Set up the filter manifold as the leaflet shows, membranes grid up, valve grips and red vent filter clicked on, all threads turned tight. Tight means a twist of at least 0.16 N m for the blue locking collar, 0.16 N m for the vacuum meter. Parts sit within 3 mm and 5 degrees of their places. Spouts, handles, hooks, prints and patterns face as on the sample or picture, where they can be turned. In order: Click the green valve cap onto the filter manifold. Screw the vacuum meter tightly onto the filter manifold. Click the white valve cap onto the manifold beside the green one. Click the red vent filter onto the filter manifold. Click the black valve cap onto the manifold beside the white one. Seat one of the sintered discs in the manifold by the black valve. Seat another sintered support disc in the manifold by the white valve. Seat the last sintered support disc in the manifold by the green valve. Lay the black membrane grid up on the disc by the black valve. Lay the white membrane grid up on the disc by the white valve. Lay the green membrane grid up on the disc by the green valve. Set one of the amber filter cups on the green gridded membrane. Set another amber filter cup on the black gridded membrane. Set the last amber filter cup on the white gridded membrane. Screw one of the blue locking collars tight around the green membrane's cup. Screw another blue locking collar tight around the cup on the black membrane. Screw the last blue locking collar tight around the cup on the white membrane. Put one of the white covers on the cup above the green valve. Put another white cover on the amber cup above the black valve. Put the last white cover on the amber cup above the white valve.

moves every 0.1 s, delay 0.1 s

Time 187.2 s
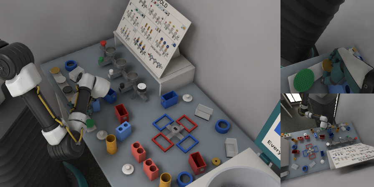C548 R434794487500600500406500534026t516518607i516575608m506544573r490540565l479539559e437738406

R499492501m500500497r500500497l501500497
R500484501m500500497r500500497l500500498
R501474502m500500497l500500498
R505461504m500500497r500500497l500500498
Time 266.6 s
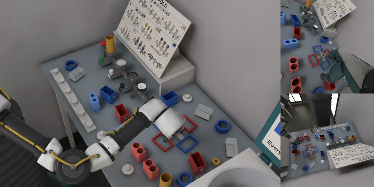C548 R527752425500600499522501598053t515513624i521581626m504581625r488581622l472583609e453703366

R494516448500480500500
R495518451500480500500
R495520456500482500500
R494521470500488501500
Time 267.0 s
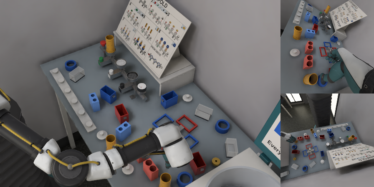C548 R526760404501600500494500600053t515513624i521581626m504581625r488581622l472583609e454698362

R495518484499494501500
R496512495499497500500
R497506500
hold
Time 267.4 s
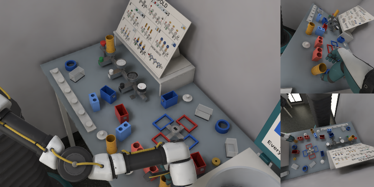C548 R525768395500600500482500598053t515513624i521581626m504581625r488581622l472583609e455702368

R497500500
R498498500
hold
hold
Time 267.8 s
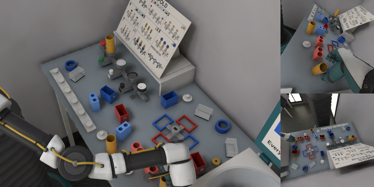C548 R525769395500600500482500598053t515513624i521581626m504581625r488581622l472583609e455702369

hold
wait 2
R496497501
hold
hold
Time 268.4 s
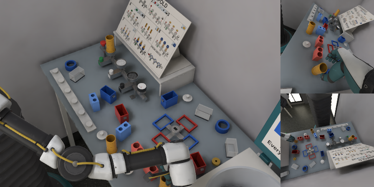C548 R525769395500600500482500598053t515513624i521581626m504581625r488581622l472583609e455702369

hold
R497503501
R497509501500501500500
R497514501
R498514501
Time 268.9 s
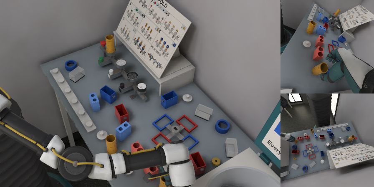C548 R525771395500600500483500598053t515513624i521581626m504581625r488581622l472583609e455703370

R497512501
R497509501
R497505501
hold
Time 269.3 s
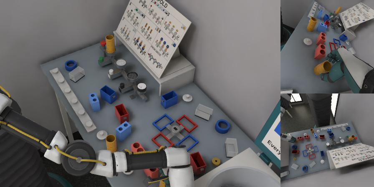C548 R525777395500600500483500599053t515513624i521581626m504581625r488581622l472583609e456705376

hold
hold
hold
R496497500
hold
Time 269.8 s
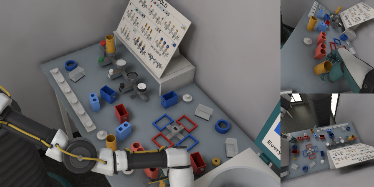C548 R525778395500600500483500599053t515513624i521581626m504581625r488581622l472583609e457705378

R496496500
hold
hold
R496498501
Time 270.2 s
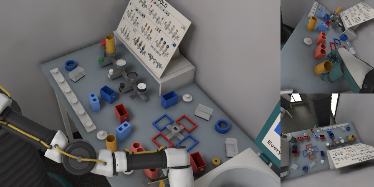C548 R525778395500600500483500599053t515513624i521581626m504581625r488581622l472583609e456705376

Rt500505500i500495500m500495500r500495500l500496500
hold
Rt500505500i500495500m500495500r500495500l500496500
Rt500504500i500494500m500495500r500495500l500496500
Rt499504500i500494500m500495500r500495500l500496500
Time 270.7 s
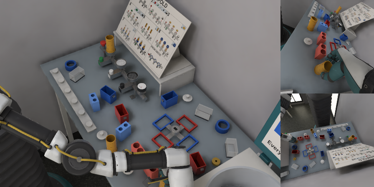C548 R525778395500600500483500599044t516517624i521576626m504576625r488576622l472579609e456706376

Rt499504500i500494500m500495500r500495500l500496500
Rt500504500i500494500m500495500r500495500l500496500
Rt500502500i500498500m500499500r500494500l500492500
Rt501507499i500497499m500499499
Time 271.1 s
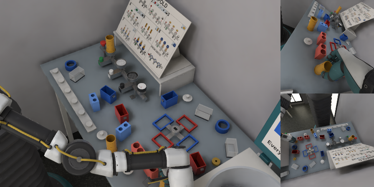C548 R525778395500600500483500599036t515520625i521570626m504571626r488570622l472574609e456706376

Rt501512498i500495498m500499499
Ri500494498m500498499
R497494501t501512498i500492499m500495499r500498500l500498500
R497490501
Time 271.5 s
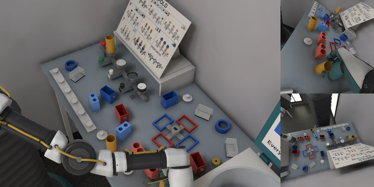C548 R525778395500600500483500599035t515521624i521570625m504572625r488566622l472567609e456706376

R497482500
R497473501
R497460505
R496451511500501500500
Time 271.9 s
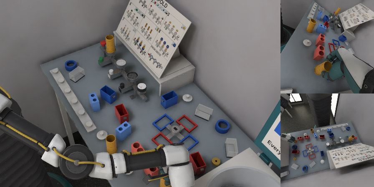C548 R525772395500600500483500599034t515521625i521570626m504571625r488564622l472566609e455704370

R496450522500505500500
R495456532500509500500
R494467543500512500500
R495479550501512500500
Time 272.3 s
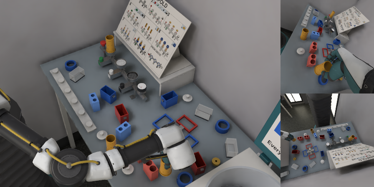C548 R524753404500600499490501599034t515521625i521570626m504571625r488564622l472566609e454692359

R496489554501512500500
R496495555500512500500
R495497555500512500500
R494496556501512500500
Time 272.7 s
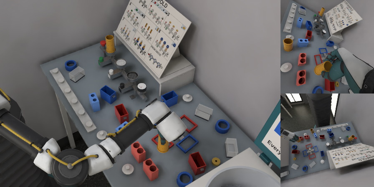C548 R523748425500600499507501600034t515521625i521569626m504571625r488564622l472566609e454699363

R493496556501512500500
R491496556500512499500
R490497554499512499500
R488497554500512499500
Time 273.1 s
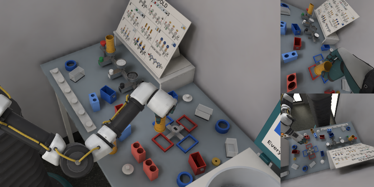C548 R520747448499600500524500597034t515521625i521569626m504571625r488564622l472566609e452714380

R486497554500512500500
R485496552500512500500
R484496552500512499500
R482497552499512499500
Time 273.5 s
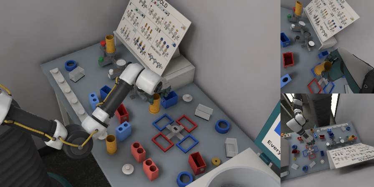C548 R515746471499600500540500591034t515521625i521569626m504571625r488564622l472566609e447725404

R479497552499512499500
R478496550500512499500
R478496549500512499500
R477496549500512500500
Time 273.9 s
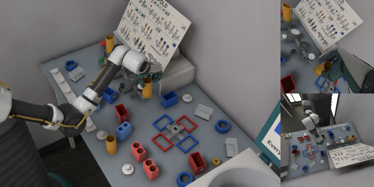C548 R508746493500600500556500583034t515521625i521570626m504571625r488564622l472566609e437728428

R476497550500512500500
R477498549500512499500
R477501548500511499500
R479504544500510499500
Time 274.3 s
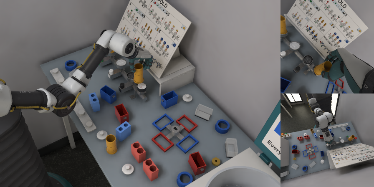C548 R499745514499600500570500572034t515521625i521570626m504571625r488564622l472566609e426724448

R484509531500507500500
R491511516
R496510506500501500500
R498506501
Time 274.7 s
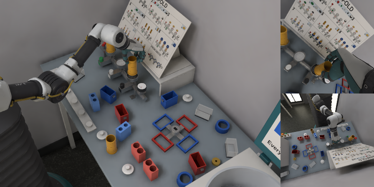C548 R492749528499600500576501565034t515521625i521570626m504571625r488564622l472566609e420719457

hold
R498500500
R498499500
hold
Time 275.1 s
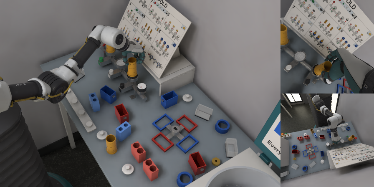C548 R492751528499600500577500564034t515521625i521570626m504571625r488564622l472566609e419719457

hold
hold
hold
R501499499
hold
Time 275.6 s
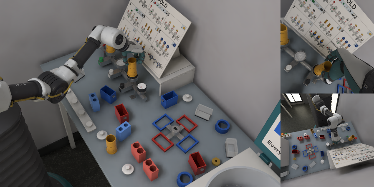C548 R492751528499600500577500564034t515521625i521570626m504571625r488564622l472566609e419720457

hold
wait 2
R499500501
R498503502
R498503502
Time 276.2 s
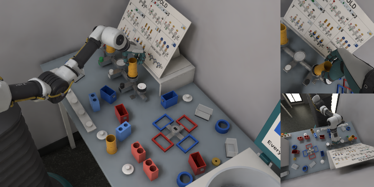C548 R493752528499600500577501564034t515521625i521570626m504571625r488564622l472566609e420719457

R498503501
R499503500
R499504499
R499504499
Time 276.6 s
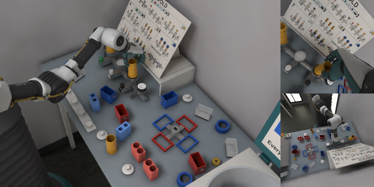C548 R493754529499600500577500564034t515521625i521570626m504571625r488564622l472566609e419719457

R498503500i499492498m501496499
hold
hold
hold
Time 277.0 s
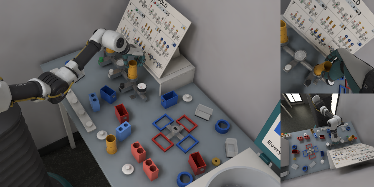C548 R493756529499600500577501564034t515521625i521569626m504571625r488564622l472566609e419720457

hold
Rt501509498i499495498m500497499
Rt500503500i500498500m500499500
Rt500499500i500501500m500501500r500501500l500501500
Rt500497500i500503500m500504500r500504500l500504500
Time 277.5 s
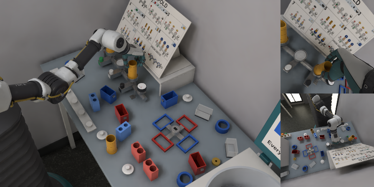C548 R493756529499600500577500564036t515520625i521570626m504572626r488564622l472566609e419720457

Rt500495500i500506500m500506500r500507500l500507500
Rt500491500i500512500m500510500r500516500l500514500
Rt500494500i500509500m500506500r500513500l501512500
Rt500497500i500505500r500509500l501509500
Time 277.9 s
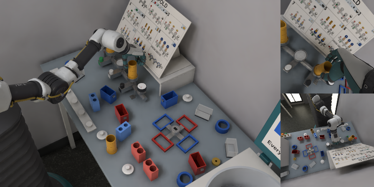C548 R493756529499600500577500564051t515513625i521579626m504580626r488576622l472577610e419720457

Rl500504500
Ri500499500
Rt500501500
R499497499
R499494499
R498485498
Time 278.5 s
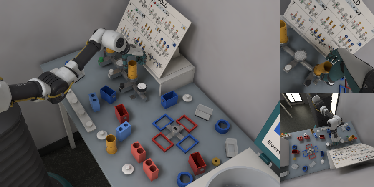C548 R493756529499600500577500564053t515513625i521581626m504581626r488581622l472583610e419720457

R497475493500501499500
R493471478500504499500
R489476463500507500500
R487488452500510500500
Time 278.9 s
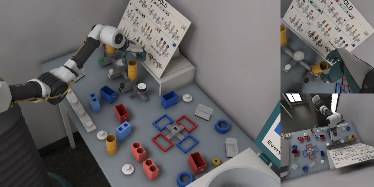C548 R492748525500600500578500562053t515513625i521581626m504581626r488581622l472583610e418722456

R487499446500512500500
R486508444499513501500
R486511445499513501500
R486513445499512500500
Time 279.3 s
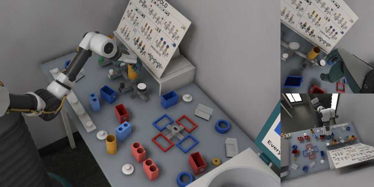C548 R487746504500600501587499549053t515513625i521581626m504581626r488581622l472583610e412734445

R486513445499512500500
R486513444499513500500
R487512446500513500500
R487512446500512500500
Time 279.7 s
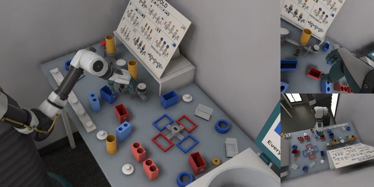C548 R481752481501600501594499533053t515513625i521581626m504581626r488581622l472583610e405744429

R486512446499512500500
R486512446499513500500
R487513448499513500500
R488516450499512500500
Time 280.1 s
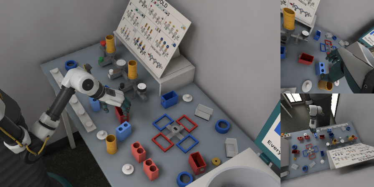C548 R476757458501600501599499515053t515513625i521581626m504581626r488581622l472583610e400750409

R489518455500510501500
R492518470500507501500
R495516484
R498512495
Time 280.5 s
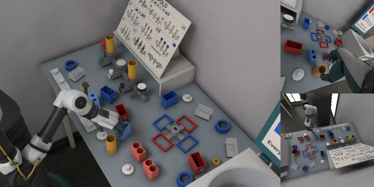C548 R472765440500600501600500501053t515513625i521581626m504581626r488581622l472583610e397749387

R499507500
R500503502
hold
hold
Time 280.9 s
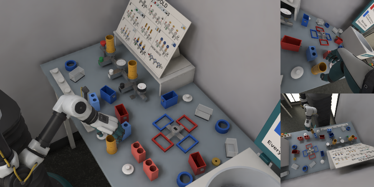C548 R472769439500600500600500500053t515513625i521581626m504581626r488581622l472583610e395749384

hold
R499499501
hold
R499500503
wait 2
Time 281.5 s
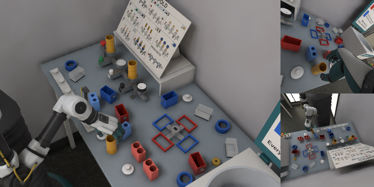C548 R472769439500600500600500500053t515513625i521581626m504581626r488581622l472583610e395749384

hold
R500504502
R500510503
R500514502
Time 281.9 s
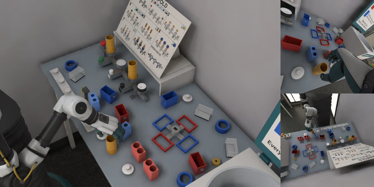C548 R472771439500600500600500500053t515513625i521581626m504581626r488581622l472583610e395749385

R500514501500501499500
R499513501
R499511501
R499506501
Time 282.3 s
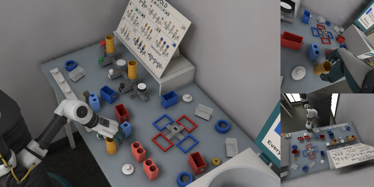C548 R472777440501600500600499500053t515513625i521581626m504581626r488581622l472583610e392750385

hold
hold
R500498501
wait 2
R500498501
hold
R500498501
hold
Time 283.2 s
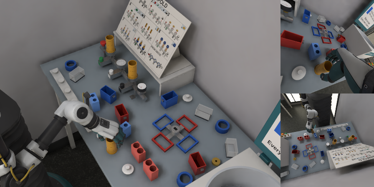C548 R472778440501600500600499500053t515513625i521581626m504581626r488581622l472583610e391750385

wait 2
Rt500505500i500495500m500495500r500495500l500497500
hold
Rt500505500i500494500m500494500r500495500l500497500
Rt500505500i500493500m500494500r500495500l500497500
Rt500504500i500493500m500494500r500495500l500497500
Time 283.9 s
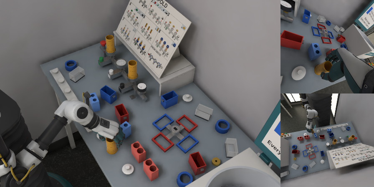C548 R472778440501600500600499500044t515517625i521576626m504576626r488576622l472580610e392750385

Rt500505500i500493500m500494500r500494500l500497500
Rt500500499i500493500m500497500r500494500l500497500
Rt500505499i500497499m500499499r500493500l500489500
Rt501510498i500496498m500499499
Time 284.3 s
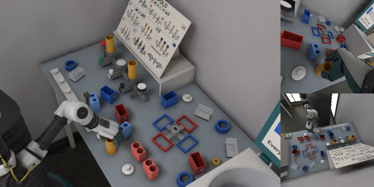C548 R472778440501600500600499500036t515519625i521569626m504571626r488569622l472576610e392750385

Rt501515497i500496498m500498499
R500497501t501511498
R500494501i500494499
R499487501m500496499
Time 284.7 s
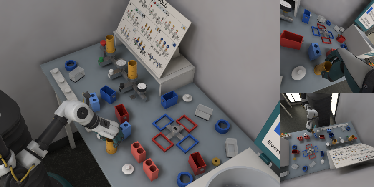C548 R472777440501600500600499500034t515522624i521570625m504572626r488564622l472566610e392750385

R499479501i499493499
R499467502
R499456504
R500448509500498500500t500511498
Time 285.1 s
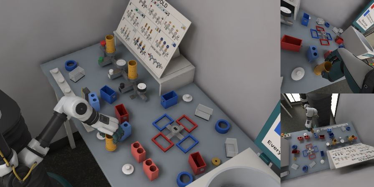C548 R472769440501600500600499500034t515521624i521570626m504571626r488564622l472566610e394750386

R500446516499494501500i500493498
R500450525499490501500
R501457536500487500500
R502467545500486500500
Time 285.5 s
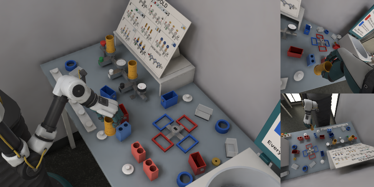C548 R472748446500600500600500507034t515521624i521569625m504571626r488564622l472566610e404749400

R502478552500485500500
R502487555500485500500
R502491555500486500500
R502492556500486500500
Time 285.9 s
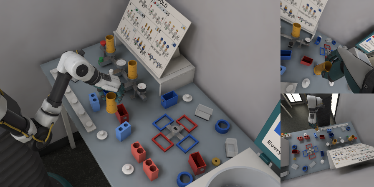C548 R474738466500600500596500528034t515521624i521569625m504571626r488564622l472566610e405745425

R502492556500485499500
R501492555501486499500
R501492556501486500500
R502492556500486500500
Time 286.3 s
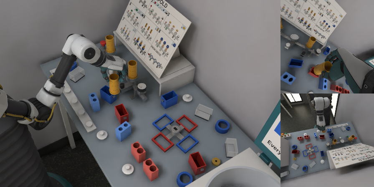C548 R475736489500600499588500547034t515521624i521569625m504571626r488564622l472566610e404738443

R502493555500485500500
R502493556501485500500
R502492556501486499500
R502492556501486499500
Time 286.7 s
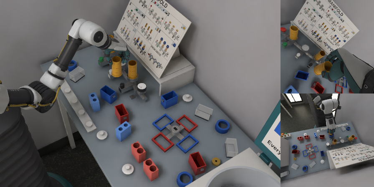C548 R476733513500600499576501565034t515521624i521569625m504571626r488564622l472566610e408728455

R501494556501486500500
R501500553501486500500
R502509549501486500500
R502520542501488500500
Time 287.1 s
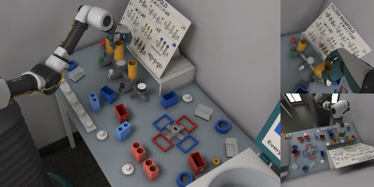C548 R478732537500600499561501579034t515521624i521569625m504571626r488564622l472566610e413714464

R501532531501493500500
R500539520501496500500
R500534509
R500523502
